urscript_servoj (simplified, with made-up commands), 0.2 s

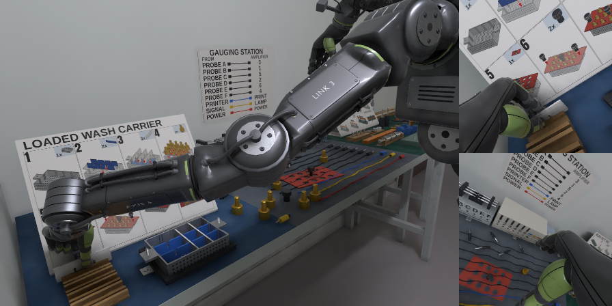R joints 111 11 -86 107 -105 95 -86, 424 51 363, 0 0 -100, 100 0 0, 96, tips 15 -12 123, 21 106 124, 4 106 125, -13 107 122, -28 104 102. L joints -5 58 45 33 84 -57 -68, 272 788 33, 15 4 -99, -95 -26 -15, 1, tips 15 -38 125, 24 -54 127, 6 -54 126, -10 -40 66, -22 -39 59. Torso joints 472. Base. Camera -326 694 394, 89 -36 -29, -40 -92 -6
right: servoj([1.9335, 0.1914, -1.4981, 1.8618, -1.8322, 1.6650, -1.4931])
right: rq_move(0)
right: set_thumb([0.015, -0.012, 0.123])
right: set_index([0.021, 0.106, 0.124])
right: set_middle([0.004, 0.106, 0.125])
right: set_ring([-0.013, 0.107, 0.122])
right: set_little([-0.028, 0.104, 0.102])
left: servoj([-0.0833, 1.0085, 0.7811, 0.5803, 1.4675, -1.0032, -1.1939])
left: rq_move(252)
left: set_thumb([0.015, -0.038, 0.125])
left: set_index([0.024, -0.054, 0.127])
left: set_middle([0.006, -0.054, 0.126])
left: set_ring([-0.010, -0.040, 0.066])
left: set_little([-0.022, -0.039, 0.059])
set_torso([0.472])
set_base([0.000, 0.000, 0.0000])

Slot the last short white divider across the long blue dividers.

left: servoj([-0.1276, 1.0100, 0.8027, 0.6379, 1.4645, -1.0132, -1.1452])
left: rq_move(255)
left: set_thumb([0.016, -0.045, 0.122])
left: set_index([0.023, -0.049, 0.124])
left: set_middle([0.006, -0.052, 0.123])
left: set_ring([-0.010, -0.040, 0.065])
left: set_little([-0.021, -0.040, 0.058])
set_base([0.000, 0.000, -0.0002])
